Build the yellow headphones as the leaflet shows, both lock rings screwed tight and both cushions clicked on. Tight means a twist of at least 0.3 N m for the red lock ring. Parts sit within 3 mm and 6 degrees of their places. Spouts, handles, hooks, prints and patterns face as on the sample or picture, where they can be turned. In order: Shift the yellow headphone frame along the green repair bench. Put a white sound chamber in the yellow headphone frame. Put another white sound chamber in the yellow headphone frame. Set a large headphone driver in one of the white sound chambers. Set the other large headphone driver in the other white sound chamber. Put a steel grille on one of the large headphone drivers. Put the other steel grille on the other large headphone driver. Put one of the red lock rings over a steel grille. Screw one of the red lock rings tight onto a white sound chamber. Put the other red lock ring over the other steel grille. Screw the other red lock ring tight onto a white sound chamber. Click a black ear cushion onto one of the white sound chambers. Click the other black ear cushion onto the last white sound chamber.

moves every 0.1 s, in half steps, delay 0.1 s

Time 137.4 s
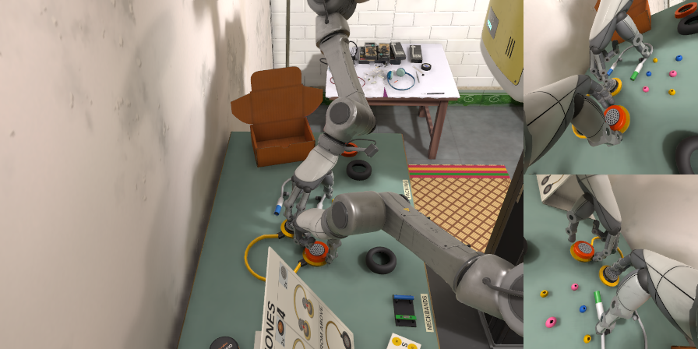C542 R518712458496600498422496438104t509490633i525612635m507613635r489544571e536627555 L518715427501600501577499437057t513486634i526413636m507413635r489456571e591648344

Rm500495502 L500502500500470503500i500505500
Lt501496500i500505500m500505500
L501502502498496501500t501496500i500502500m500505500
Lt500493499i500504499m500503499r500500499
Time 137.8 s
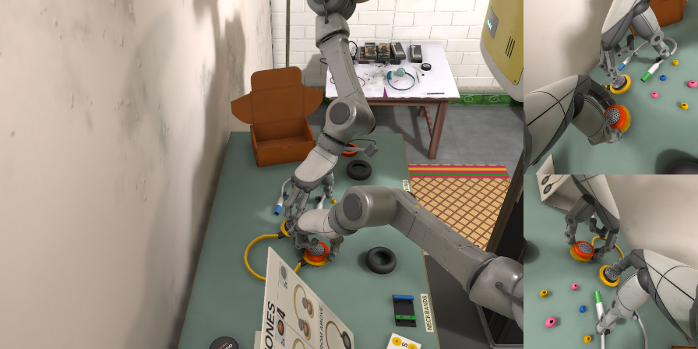C542 R517712458497600498422496437104t509490633i525612635m507613635r489544571e536627555 L518714427500600501585500448049t513482634i526417636m507417636r489456571e595653347

Rm500495502 Lt501481497i499510498m500508497r500500497
L500502500500504500500t502471493i498515497m500514496
L500502500500516500500t502470492i498515497m500515496r500500497
L500502500500534500500t503469492i498517497m500516496r500500497
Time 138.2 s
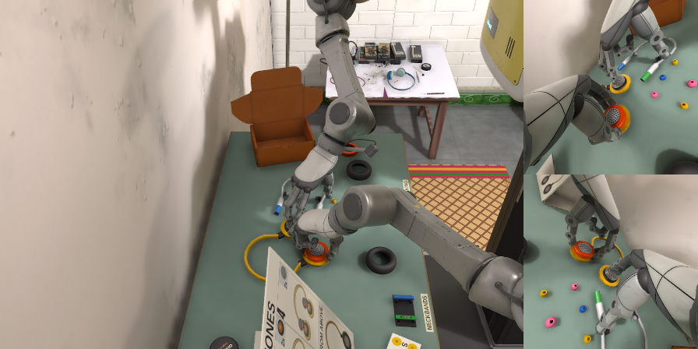C542 R517712458496600498422496438104t509490633i525612635m507613635r489544571e536627555 L518714427500600500583500444045t514480634i526418635m507418635r489456568e594652346

Rm500494503 L501504502500556500500t502469492r500500497
L501504502500572500500t502469492r500500497
L501504502502584499500t502468492r500499497
L501504502502588499500t503468492r500499497
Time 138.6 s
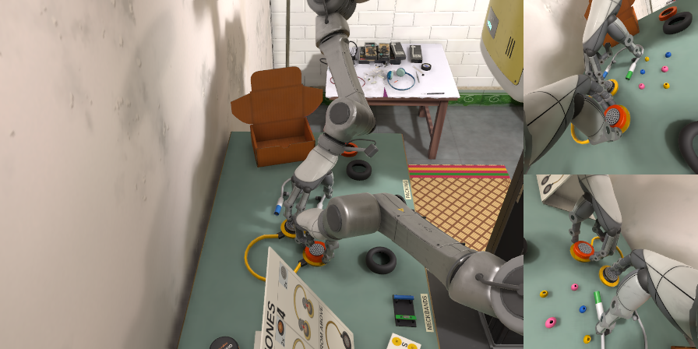C542 R517712458496600498422496438104t509490633i525612635m507613636r489544571e536627555 L518715427500600499545499411045t513481634i526420635m507419635r489456564e576632339

L500502500502582499500t503468492i498515497m500514496r500499497
Rm500495502 L500502497500576497500t503468491
L499504498499578498500t503468491r500499498
L500502500499590498500t502468492
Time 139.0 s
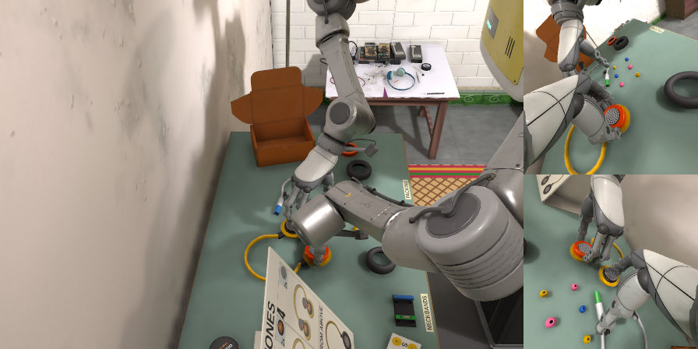C542 R517712458496600498422496438104t509490633i525612635m507613636r489544571e536627555 L518715427499600499487499401045t514480634i526419636m507418635r489455561e553612347

L501502502500598497500t502469492r500498499
L501502502500602497500t502469492m500516496
L500502503500602497500t502469492
L501504502497602497500t502469491e445510581
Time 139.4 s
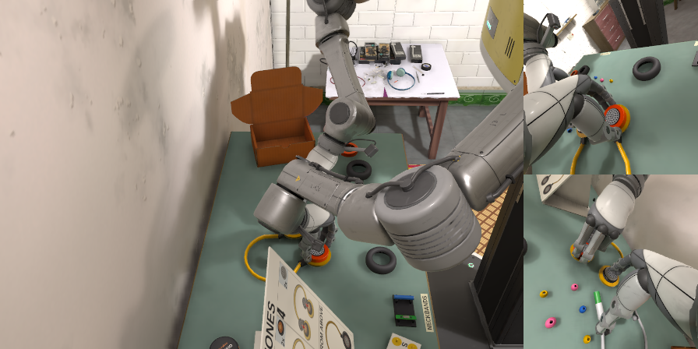C542 R517712458496600498422496438104t509490633i525612635m507613635r489544571e536627555 L518715427499600501424500436045t514480634i526419636m507419635r489453560e543616359

L501504502497598497500t502469491
L501504502499590498500t502469491m499515495
L501504502497576500500t502469491e469500557
Rm500494501 L503504503497554500500t502469491
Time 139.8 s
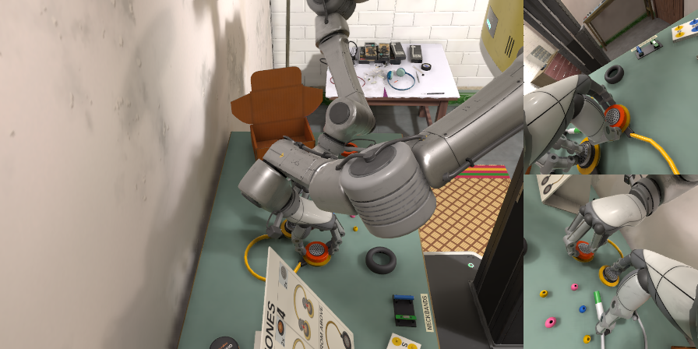C542 R517712458496600498422496438104t509490633i525612635m507613635r489544571e536627555 L518715427499600501400499495045t514480634i526419636m506419635r489453560e535616373

L503504503497532500500t501481496i499510498m500509497
Lt500497500i500502500m500502500
L501502502499500498500t500501500i500499500m501500500
Lm500499500
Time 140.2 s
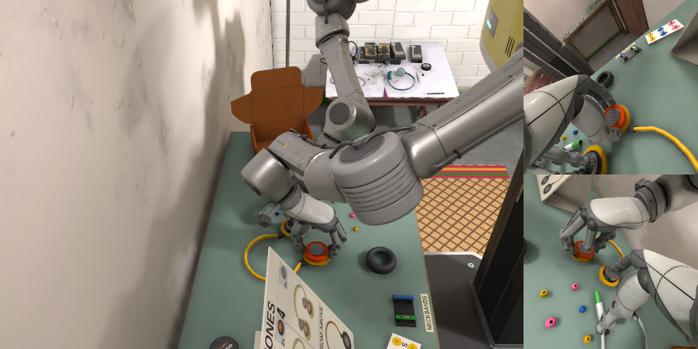C542 R517712458497600498422496438104t509490633i525612635m507613635r489544571e536627555 L518715427499600500400499509048t513482634i526418636m507418635r489453560e533616376

Rm500494503 L501504502499494498500t500500499i500499500m500499500
L501504502500484500500i500499500m500499500
L501502502500468500500t500503500i500496500m500496500
L502502499500448500500t499506501i500494500m500495500r500502504e516498466
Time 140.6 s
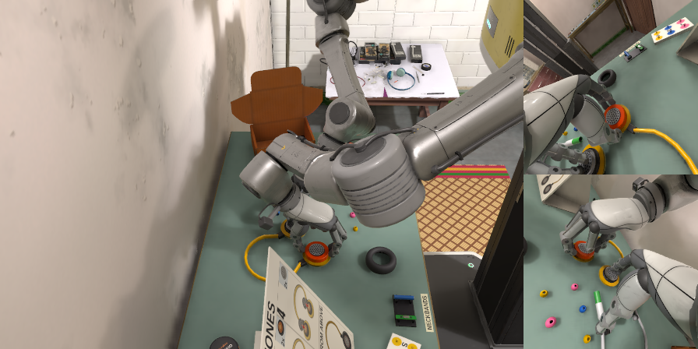C542 R517712458496600498422496438104t509490633i525612635m507613635r489544571e536627555 L518715428500600500400500496052t513483633i526416636m507415635r489453560e535616374

L500502497500428500500i500496500m500497500r500501505
L502502499500410500500t500501500i500499500r500501506
L502502499503400500500r500501506e547492425
L502502499503398500500r500501505
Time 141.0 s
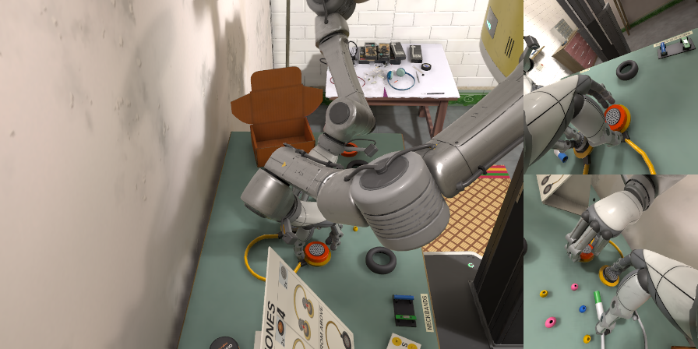C542 R517712458496600498422496438104t509490633i525612635m507613635r489544571e536627555 L518715427500600499422499438059t512487634i526412636m507412635r489455567e542616361

L500500497501398502500r500502504
L500502497501398502500
L502502499501402502500
L503502500503412500500e559508449
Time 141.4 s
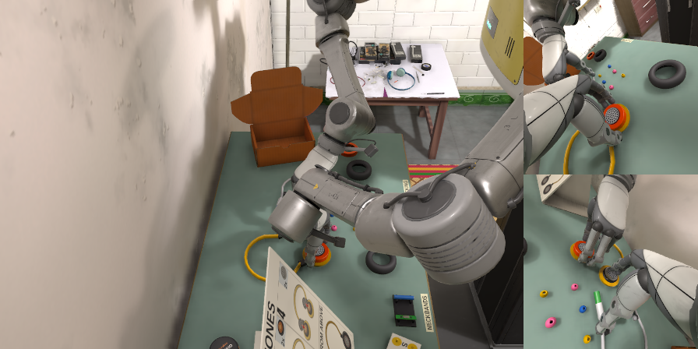C542 R517712458496600498422496438104t509490633i525612635m507613635r489544571e536627555 L517715427500600498493498400058t513486634i526412636m507412635r489457571e552612347

L505500506504422502500e593562450
L505502506504420502500e626610459
L504502502503410503500e644634480
L502502499500408503500
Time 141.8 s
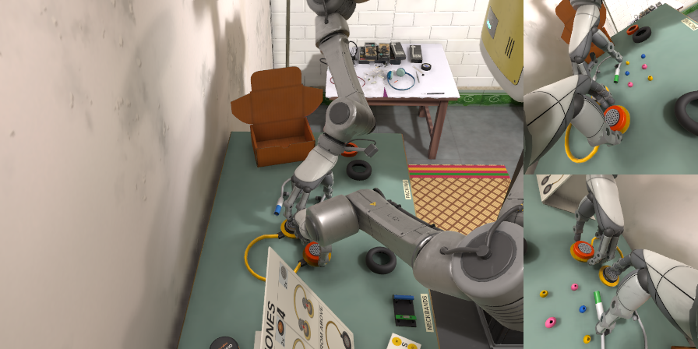C542 R517712458496600498422496438104t509490633i525612635m507613635r489544571e536627555 L518715428502600500545499411058t513486634i526412636m507412635r489457571e575632340

L499500498498414504500
L499502498499430506500t500497501i500503500m500503500
Rm500493502 L500502497500452503500t501495501i500505500m500505500
L500502500500474503500t501495500i500505500m500505500
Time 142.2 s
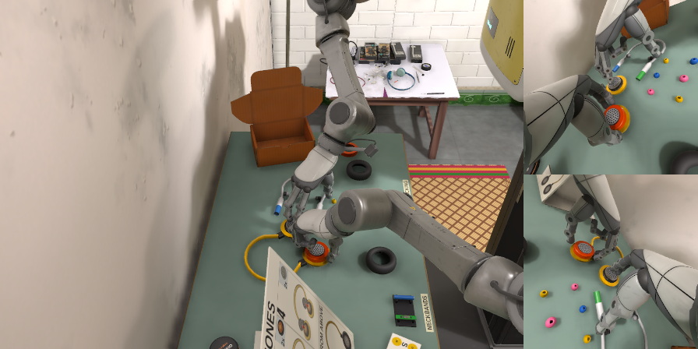C542 R517712458496600498422496438104t509490633i525612635m507613635r489544571e536627555 L518715427501600501583500444053t513484634i526415636m507415635r489457571e594651346

L500502500t501495500i500506500m500505500
L500502500498498501500t500500499i500506500m500501500
Lt500496499i499503499m500503499
Lt501483497i499508498m500508497r500499498
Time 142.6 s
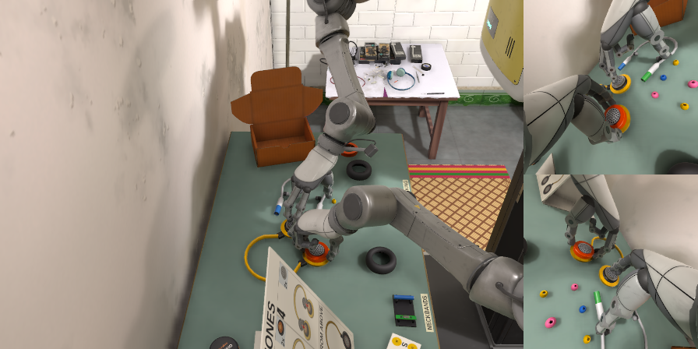C542 R517712458496600498422496437104t509490633i525612635m507613635r489544571e536627555 L518715427500600500585500448048t513482634i526418636m507417635r489457571e595653347

L502502499500506500500t502471494i498513497m500513496r500500497
L502502499500518500500t503469492i498516497m499515496r500500497
L501502502500536500500t503469492i498517497m499516496r500500497
L501502502500560500500t503469492r500500497
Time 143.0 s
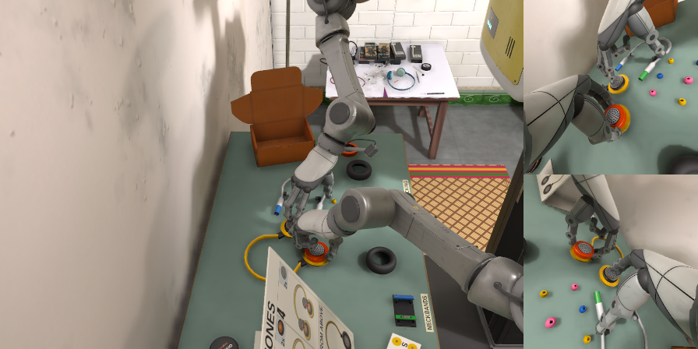C542 R517712458496600498422496438104t509490633i525612635m507613635r489544571e536627555 L518715427500600500573500432045t514480634i526419635m506419635r489456567e591649344

L501502502500576500500t502469492r500500497
L501504502502586499500t502468492r500499497
L501504502502588499500t502468491r500499497
L500502497500582497500t502468491r500499497
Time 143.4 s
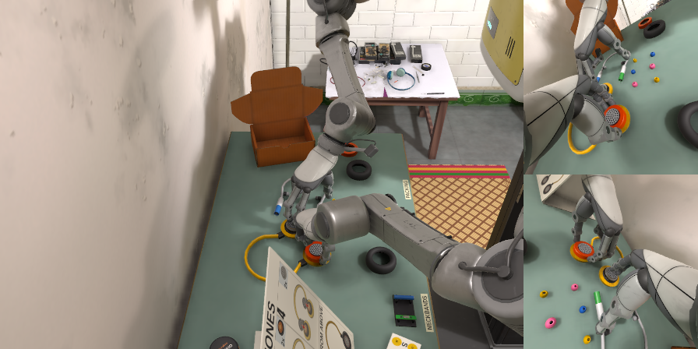C542 R517712457496600498422496438104t509490633i525612635m507612635r489544571e536627555 L518715427499600500527500404045t513481634i526420635m506420635r489456563e567624340

L499502496499578498500t502468491m500514496e393412543
L497504497499584498500t502468491r500499498
L503502500499594498500t502469491
L501502502500600497500t502469491i498517496r500498499
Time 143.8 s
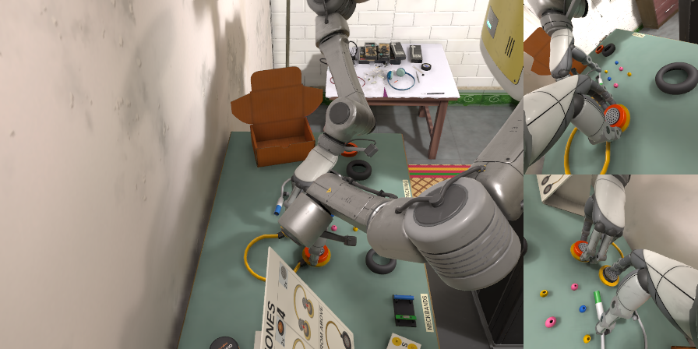C542 R517712458496600498422496437104t509490633i525612635m507613635r489544571e536627555 L518715427498600500465499406045t514479634i526419636m506418635r489454561e550613350

L501504502499602496500t502469492e443516573
L503502503497602497500t502469492
L503502503497602500500t502469491
L501504502497596500500t502469491e454502574
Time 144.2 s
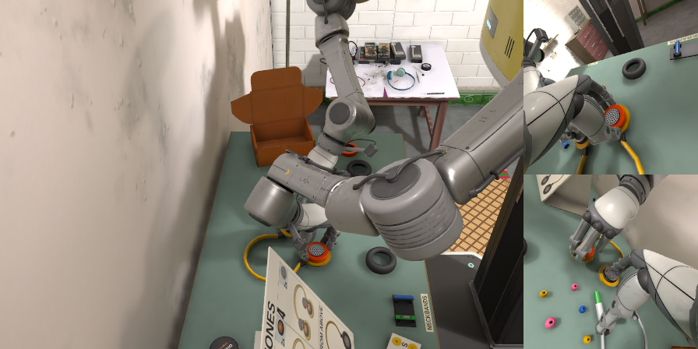C542 R517712458496600498422496437104t509490633i525612635m507613635r489544571e536627555 L518715427499600501410499456045t514480634i526419635m506419635r489453560e540616364

L501504502499586498500t501469491
L501502502499570498500t501469491
L501504502497548500500t501470492i498515497
L501504502497526500500t500485498i499507499m500507498
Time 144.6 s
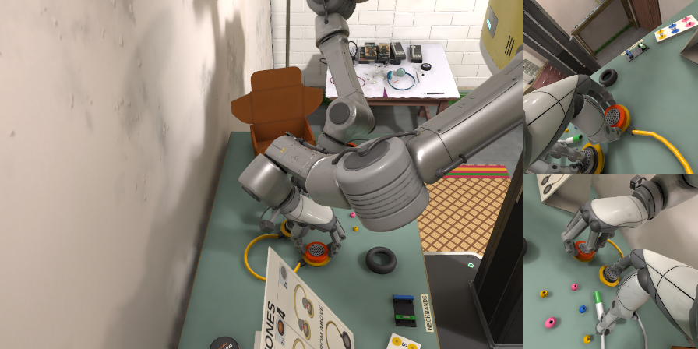C542 R517712458496600498422496437104t509490633i525612635m507613635r489544571e536627555 L518715427500600501400500506045t514480634i526419635m506419635r489453560e534616375

L503502503497506500500t500501500i500501500m500501500
Li500499500m500499500
L501504502500498500500
L501502502500492500500t500499500i500499500m500499500
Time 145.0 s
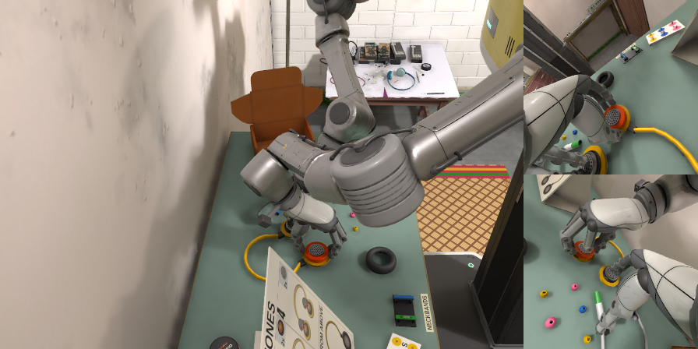C542 R517712458496600498422496438104t509490633i525612635m507613635r489544571e536627555 L518715427500600500400500508049t513483634i526418635m506418635r489453560e534616376

L501502502500480500500t500501500i500498500m500498500
L500502500500462500500t499504500i500495500m500495500r500501501e509496480
L502502499500444500500t499505500i500494500m500495500r500502505
L500502497500424500500t499503500i500497500r500503507
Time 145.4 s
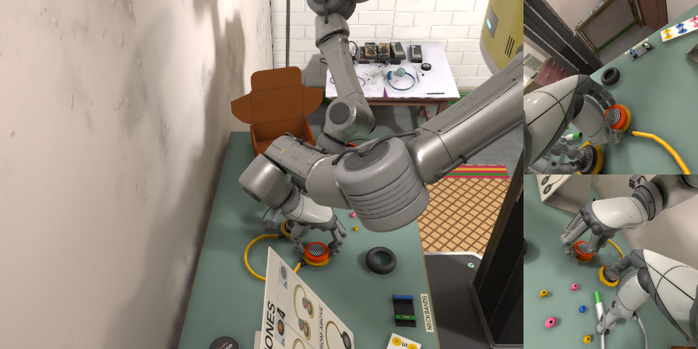C542 R517712458496600498422496437104t509490633i525612635m507613635r489544571e536627555 L518715427500600500402499482057t513486634i526413636m506413635r489454562e536616371

L502502499502410499500t500501500m501499500r500502507e539500434
L502502499503402500500t500499500r500501506
L502502499501400502500e553490426
L502502499501400502500
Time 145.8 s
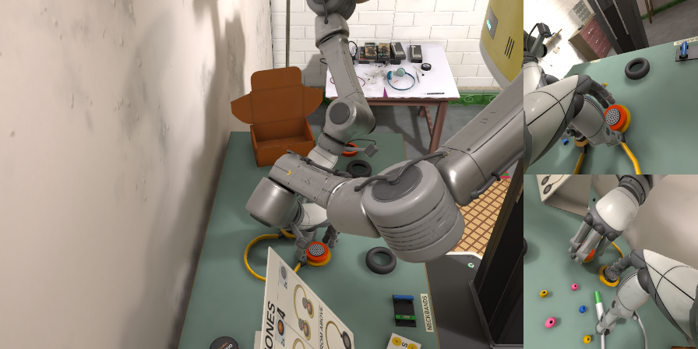C542 R517712458496600498422496438104t509490633i525612635m507613635r489544571e536627555 L518715427500600499437499422058t512487634i526412636m507412635r489456570e545615356

L502502499501400502500e549478437
L500502497501406502500
L503502500503416500500e562512449
L505502503504422502500e592560451
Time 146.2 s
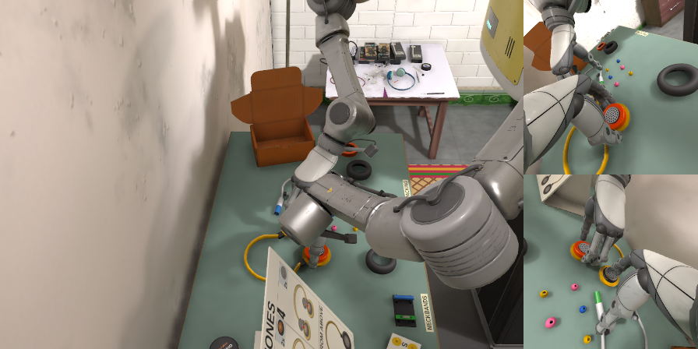C542 R517712458496600498422496437104t509490633i525612635m507613635r489544571e536627555 L517715427501600498501498400058t513486634i526412636m507412635r489456571e556614345

L505500503504420502500
Rm499494502 L503500503503416503500
L501502502501416504500
L500502500501422504500t500499500i499501500m500501500
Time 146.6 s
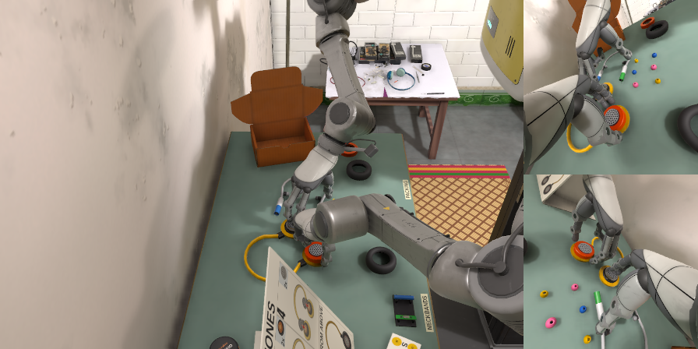C542 R517712458496600498422496437104t509490633i525612635m506613635r489544571e536627555 L518715427501600500563500423058t513486634i526412636m507412635r489456571e580636340

Rm500494502 L500502497500440503500t501496500i499504500m500504500
L500502497500460503500t501495500i500505500m500505500
L500502500500480503500t501495500i500505500m500505500
Lt501496500i500505500m500505500
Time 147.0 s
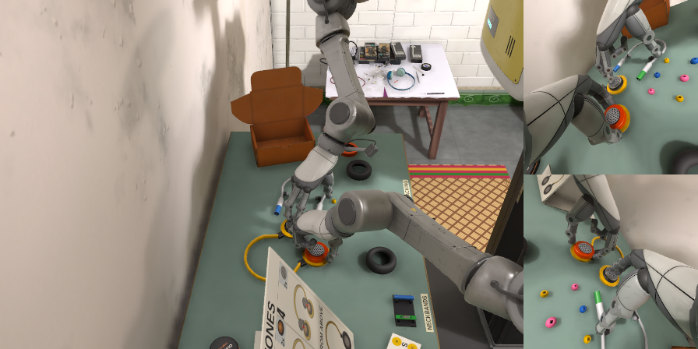C542 R517712458496600498422496437104t509490633i525612635m506613635r489544571e536627555 L518715427500600501580500441050t513482634i526417636m507416636r489456571e592649344

Lt500499500i500501500m500501500
L502504499498500501500t501486498i499506499m500506498r500500499
Lt502474494i499512497m499512496r500500497
Lt503469492i498516497m499516495
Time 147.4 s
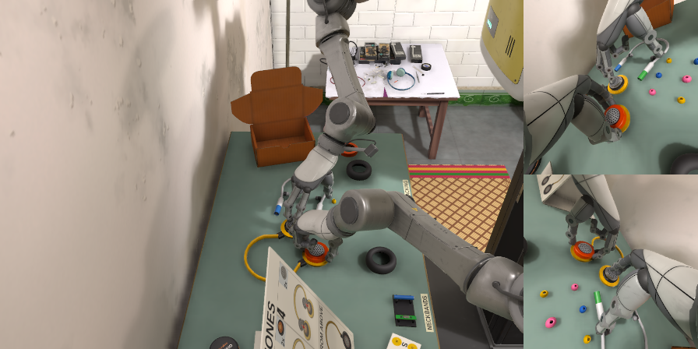C542 R517712458496600498422496437104t509490633i525612635m507613635r489544571e536627555 L518715427500600500581501441046t514480634i526418635m507417635r489456569e593649344

Rm500493502 L500502500500508500500t502470492r500500497
L500502500500522500500t502469492i498517497m500517495r500500497
L501502502500542500500t502469492r500500497
L501502502500562500500t502469492r500500497
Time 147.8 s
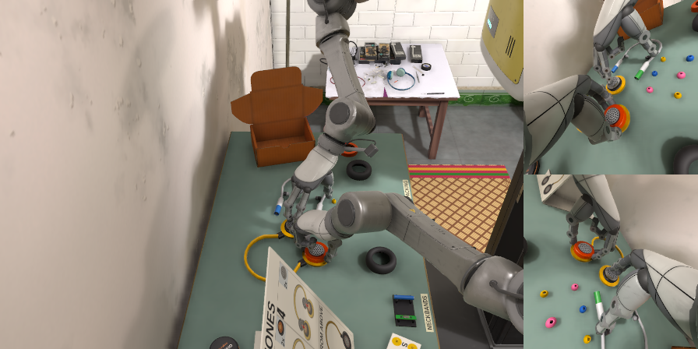C542 R517712458496600498422496437104t509490633i525612635m507613635r489544571e536627555 L518715427499600500569501428045t514480634i526419635m506418635r489456566e587643342

L501504502499574498500t502469492r500499497
Rm501494503 L501502502500580497500t502469492r500499497
L501502502500580497500t502468491m500515496
L500504497499574498500t502468491r500499498e381392541
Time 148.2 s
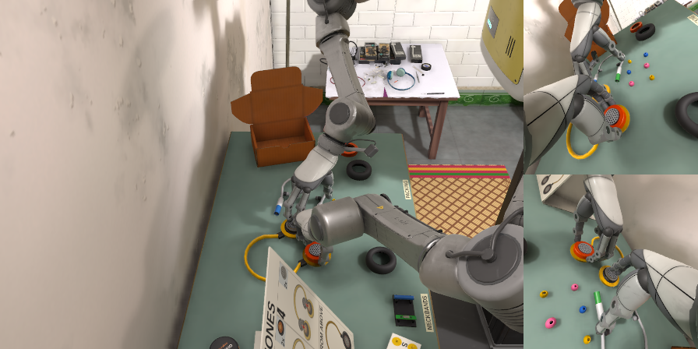C542 R517712458496600498422496438104t509490633i525612635m507613636r489544571e536627555 L518715427499600500519500402045t513481634i526419635m507419635r489455562e562618342

Rm500494502 L500504497499564498500t502468491
L502502499500548497500t502468492r500499499
L501502502500536497500t502469492r500499499
L501504502499528498500t502469491
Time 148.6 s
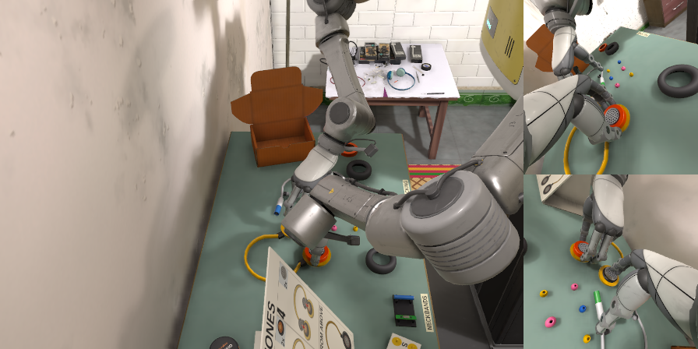C542 R517712458496600498422496438104t509490633i525612635m507613636r489544571e536627555 L518715427499600501481501402045t514480634i526419635m507418635r489454560e551611348

L501504502499526498500t502469491
L501502502499524498500t502469491
L501502502499524498500t502469491
L501504502500524500500t502469491
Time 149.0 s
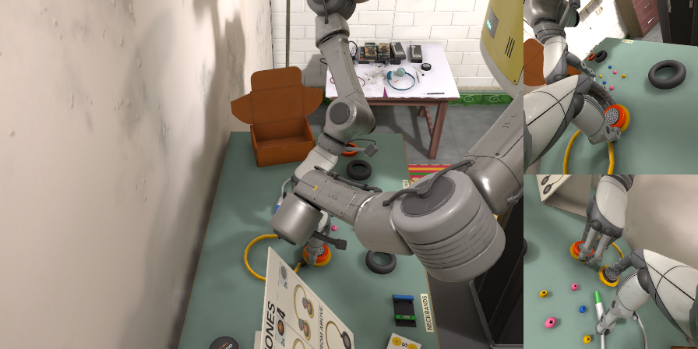C542 R517712458496600498422496438104t509490633i525612635m507613635r489544571e536627555 L518715427500600500462500408045t514480634i526419635m507418635r489454560e549612351

L501504502500524500500t502469492
L503504500499522498500t502468492e484500518
L503502500499520498500t502468492
L503502500500516500500t501468492
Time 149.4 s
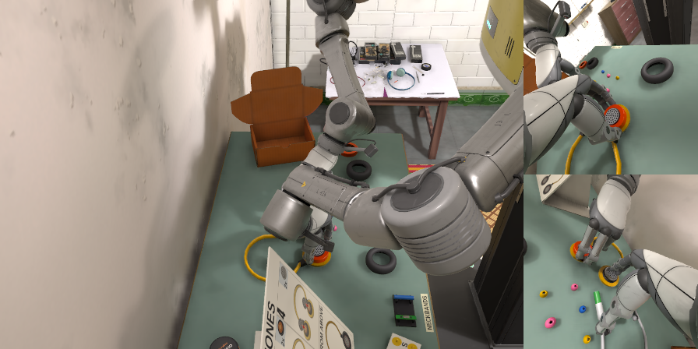C542 R517712458496600498422496438104t509490633i525612635m507613635r489544571e536627555 L518715427500600501449501414045t514480634i525419635m506419635r489454560e546613354

Rm499494501 L503504500498512501500t501468492
L503504500498508501500t501468491
L503502500500508500500t501468491
L502502499500510500500t501468491
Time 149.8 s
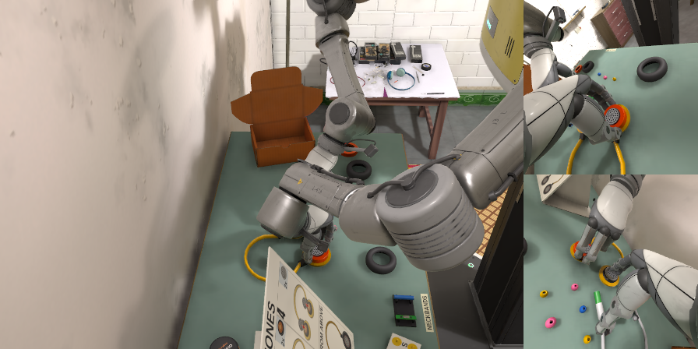C542 R517712458497600498422496437104t509490633i525612635m507613635r489544571e536627555 L518715427499600501444500417045t514480634i525419635m506419635r489454560e546613355

L503504500499512498500t501468491
Rm500494503 L503504500499516498500t501468491
L503502500500522500500t501468491
L503502500498524501500t501468491
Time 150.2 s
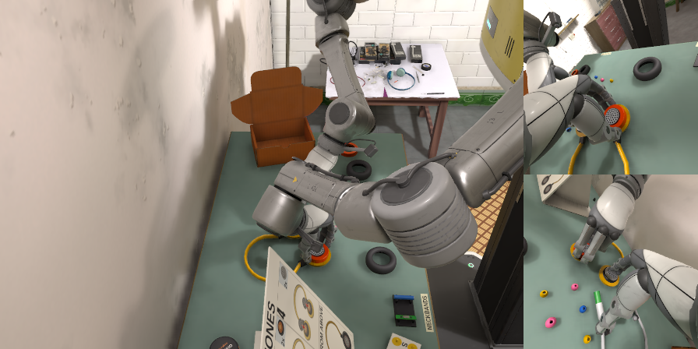C542 R517712458496600498422496437104t509490633i525612635m507613635r489544571e536627555 L518715427500600501433500426045t514480634i525419635m506419635r489454560e544614357

L503504500498524501500t501468491
L503504500500526500500t500469491
R500502500500500500500 L500502500500500500500t500469491
Lt500468491
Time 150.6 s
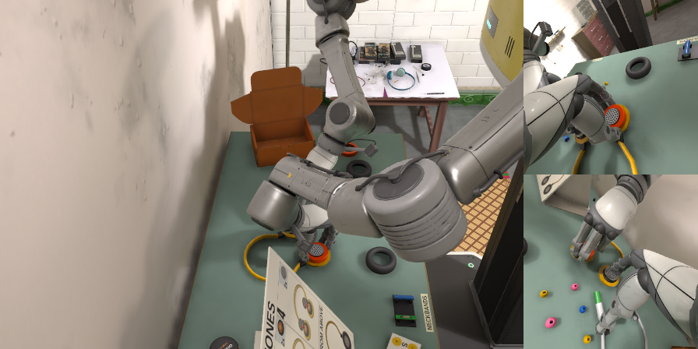C542 R517712458495600497422495438104t509490633i525612635m507610636r489544571e536627556 L517715427500600501428500430045t514480634i525419635m506420635r489454560e543615359

Lt500468491
Lt500468491
Rm500499500 Lt500468491
R504504502m499500500 Lt500470492i498515497m501513496
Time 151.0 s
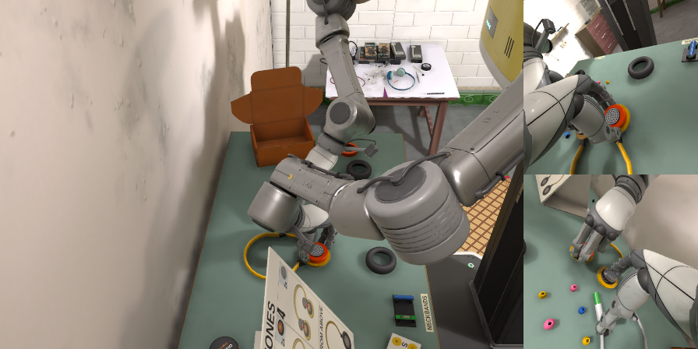C542 R517712457495600498422495438104t509490633i525612635m507609637r489544571e536627556 L517715427499600500429500429045t514480634i526419635m506419635r489454560e543615359

R505494503m500501499 L504502502500502500500t499485498i499507499m500506499
R505478509m500501499 L504502502500506500500t500501500i500500501m499500500
R514470530502496499500m500503499 Li500499500m500499500
R529478564502490499500t500503501i500499501m500501500e503462560
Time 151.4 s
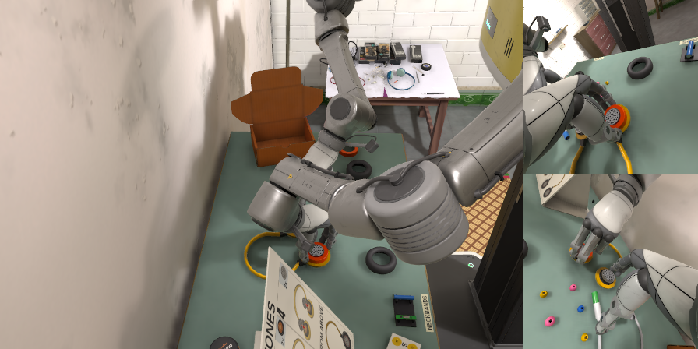C542 R519708460496600498423496437104t509490633i525612635m506611636r489544571e535624559 L517715427500600501427500431048t513483634i526418636m506418635r489454560e543615359

R541488588500486497500t501506501i500495501m500497500 Lt500499500i500499500m501499500
R544496598500484497500t501509501i500492501m500493500 Lt500501500i500498500m500499500
R547500601502484496500t502510500i500491500m500490500e536470595 L501490502t499505500i500495500m500495500r500501501
R548502603502484496500t502509500m500490500e539464592 L501474502t499508500i500492500m500492500r500502505
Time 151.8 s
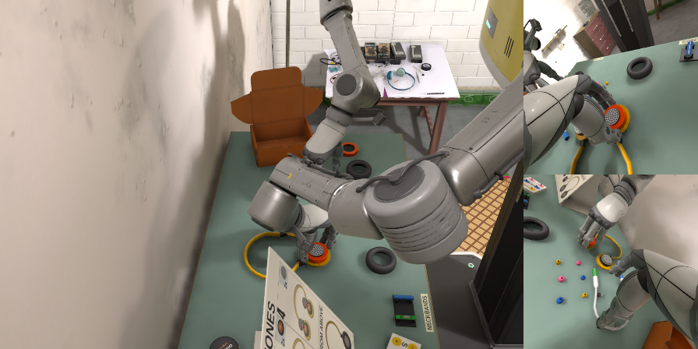C542 R528706480498600499430497428087t510499634i525602638m506604636r489544571e542618578 L517714427500600501427500431053t513484634i526415636m506416635r489454560e543614359

R547502601502484496500t502509500m500489500e545462590 L512464508500488500500t499509500i500490500m500490500r500501507
R547502601502484496500t502509500i501497499m500490500e553464586 L529462523500468500500t499508500i500490500m500489500r500501507
R548502600503484497500t501508500i500493500m500495500e557462582 L539470532498452501500t499508500i500490500m500489500r500501506
R547504598502484499500t501503500i500491500m500495500e559458578 L544484534500442500500t499509500i500490500m500489500
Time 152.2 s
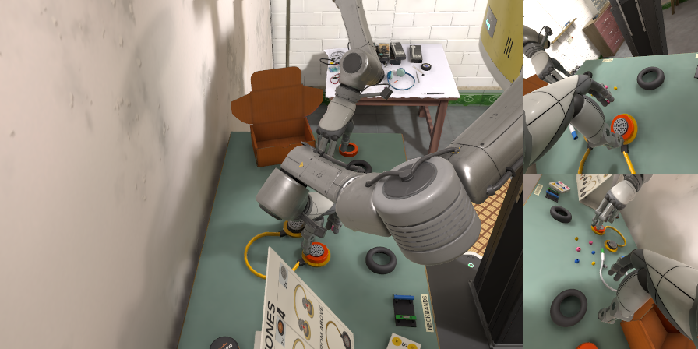C542 R538706502499600500439499421067t512511634i526596636m506592636r489544571e553610597 L522707431499600499443499418077t511495634i526402636m506402635r489456569e546608353

R542506589500486497500t500503500i500492500e559464566 L536494519501438502500t498510500i500490500m500489500
R535510577502488496500t500503500i500502500r500500499 L525500495501438502500t498510499i500490499m500489500r500500501
R526512557503492497500t500500499i500501500r501500500 L515500475503438500500t499508499i499493499
R517516533502494499500t500501500i500498500r501500500 L507500458503438500500
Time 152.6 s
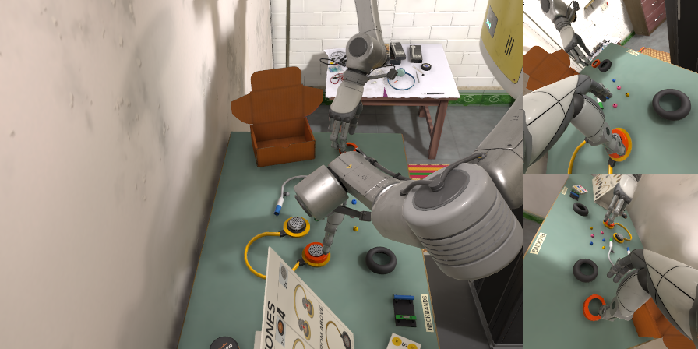C542 R546707518501600500447501415061t513514634i525593636m506589636r489544571e565605609 L528705431500600499486499401103t509508633i526389635m506388636r489456571e555606343

R510514515t500503500i500498499m500497499r499500500 L500500446503438500500i500499500
R505508506t500509500i500497500m500495499r499500497 L495502440501440502500
Rt500499500i500500499m501500500r499500500 L493504441501446502500
Ri500498500r500500501 L494506448501454502500
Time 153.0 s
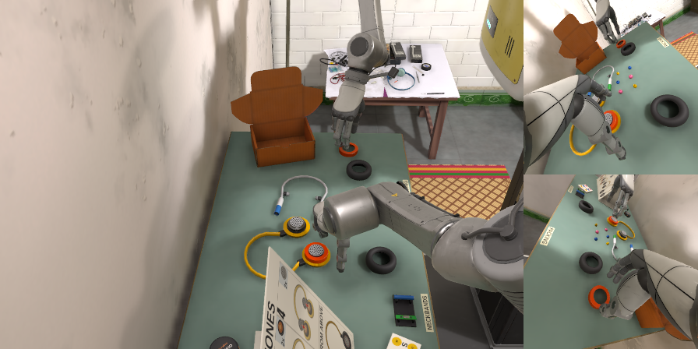C542 R547709520501600501448501415053t513518634i525589635m507585635r489544570e567605610 L527705420501600500529500404104t509510633i526388635m506388635r489456571e573612332

Ri500499500m500503500 L494506461500464503500
L497506474498476501500
L499506483498486501500
hold
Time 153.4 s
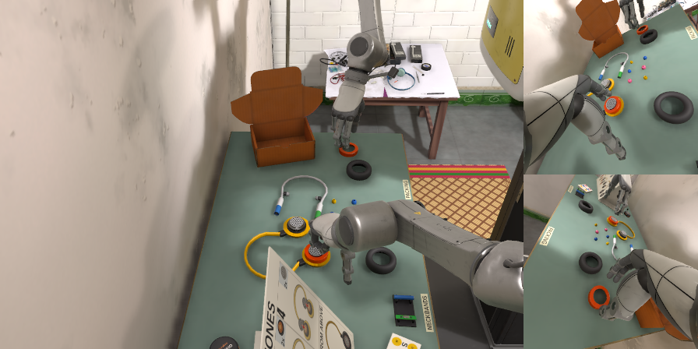C542 R547709520501600501448501415058t513513634i525588635m507588635r489544571e567605610 L526706413500600500548500412104t509510633i526388635m506388635r489456571e583616329

hold
hold
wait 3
R501516502
R501530502498500501500
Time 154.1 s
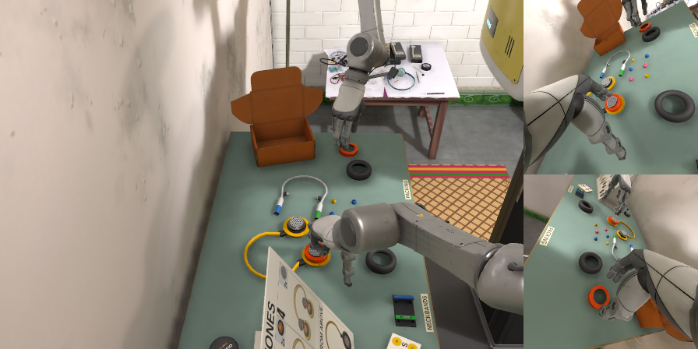C542 R547709520501600501448501415058t513513634i525588635m507588635r489544571e567606610 L526706413500600500548500412104t509510633i526388635m506388635r489456571e583616329

R501540502
R503542500
R502534499
R503522500t500502500i500498500m500499500
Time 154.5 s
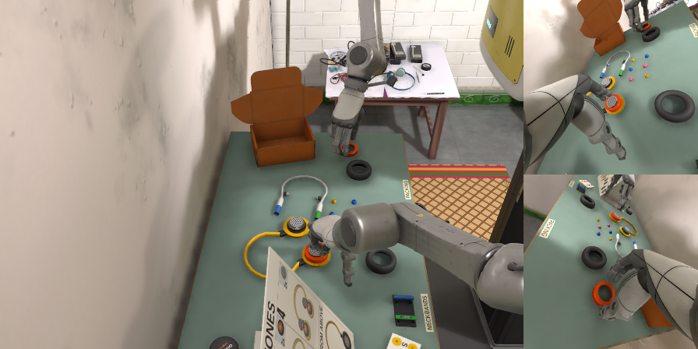C542 R547717520501600500448500415058t513513634i525588635m507588635r489544571e570614609 L526706413500600500547500412104t509510633i526388635m506388635r489456571e583616329

R501510502501502502500t501505500i500495500m500495500
R503506500500506500500t501505500i500495500
Rt501505500m500495500 L501502502
Ri500495500m500495500
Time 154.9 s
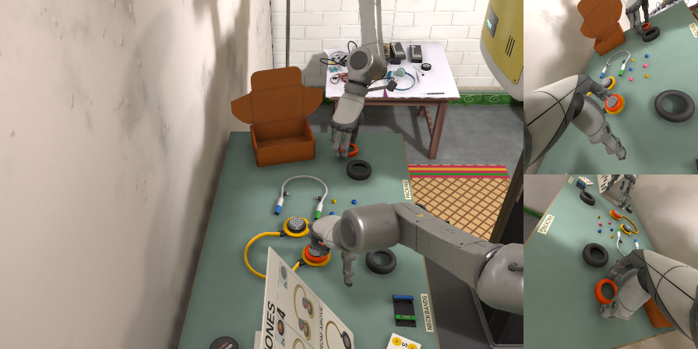C542 R547718520500600499446500416052t513517634i526586636m507585635r489544571e571615609 L526706413500600500547500412104t509510633i526388635m506388635r489456571e583616329

R503506503t501504500i500495500
Rm500495500
Rt500499500i500494500m501500500
hold
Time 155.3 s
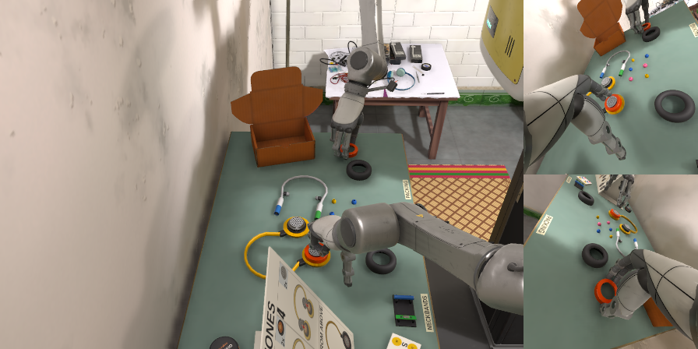C542 R547718520500600499446500416049t513517634i526583636m507582635r489544571e571615609 L526706413500600500547500412104t509510633i526388635m506388635r489456571e583616329

R503500503i500494500
R503488503i500494500m499500500
R502470499t500504500i499499500m499499500
R497456490t501511499i499498499m499496499r500500499e475458497
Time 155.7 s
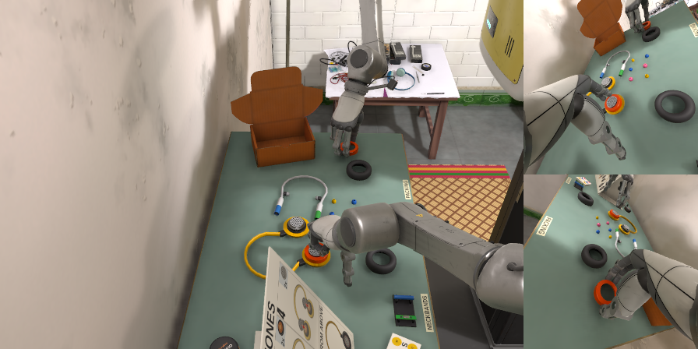C542 R547715520501600500446500416050t513515634i526580636m507582635r489544571e570612610 L526706413500600500547500412104t509510633i526388635m506388635r489456571e583616329

R485454463501496502500t501516498i499495499m500494499r500500497e451462478
R474458436500494500500t501516497i499492498m500494498e429470455
R464474418500492500500t501515498i499490499m500493499r500500497
R459490409500490500500t501515498r500500497
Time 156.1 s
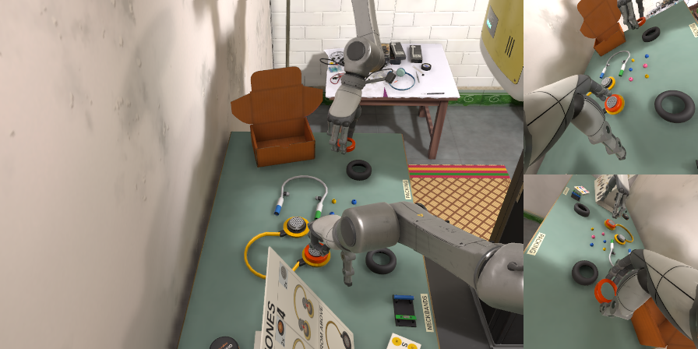C542 R540706506500600500450500414046t513519634i526581636m507581635r489544567e557607602 L526706413500600500547500412104t509510633i526388635m506388635r489456571e583616329

R457498406500488500500t501515498r500500497
R455500407500486500500t501515498i499491498m500493498r500501497
R454500409500480500500t501516498r500501497e427484405
R452500410500476503500t501516497r500501497e432476401
